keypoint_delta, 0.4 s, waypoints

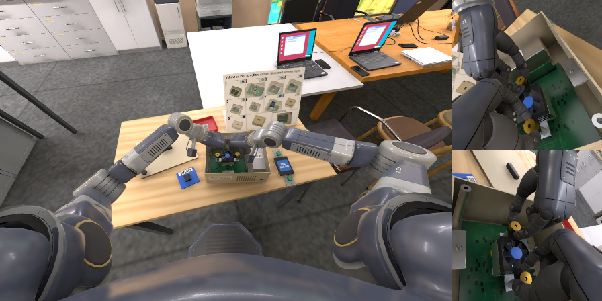R 51 586 355, -1 100 0, -83 -1 56, 5, tips 19 33 124, 17 61 126, 7 45 64, -10 43 57, -22 42 52. L -38 586 356, 1 100 0, -99 0 -15, 8, tips 17 -31 124, 15 -64 126, 7 -45 63, -10 -43 56, -22 -42 51. Base. Head -2 57. Camera 672, 0 84 54, 100 0 0

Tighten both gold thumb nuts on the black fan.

R503501503522499506486500494t496490500i498510499m500500504r500497504l500499503 L500501501492499498510499500t499507500i500494499m500501507r500502506l501502505 B500500500 E500500
